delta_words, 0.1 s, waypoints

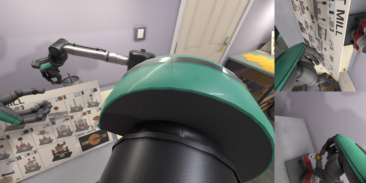R -402 375 516, 0 100 4, -95 -1 33, 8, tips 18 31 107, 18 62 108, 6 45 63, -10 43 56, -22 41 51. L -301 282 303, 53 17 83, 4 -98 18, 30, tips 15 -24 124, 21 -69 126, 4 -69 125, -12 -70 122, -28 -72 109. Base. Head -73 38. Camera 565, 3 62 78, 100 -4 0

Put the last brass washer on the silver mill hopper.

R left 20 down 37 away 16 tipaway 1 ccw 1 close 8t500505497i501493497m500499500r500500500l501499501 L near 1 tipaway 0 open 1t500500500i500501500m500500500l500500500 B500500500 E504501
